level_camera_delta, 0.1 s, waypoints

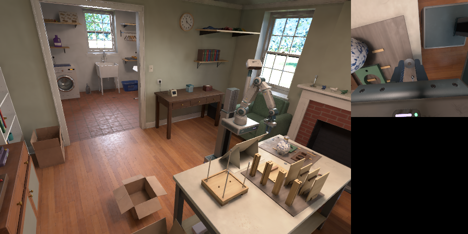R 1024 910 1720, 0 100 -1, -48 1 88, 24. Base. Camera 1062, 2 42 91, 100 -5 0

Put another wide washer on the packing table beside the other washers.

R502482445500499500494 B500500500
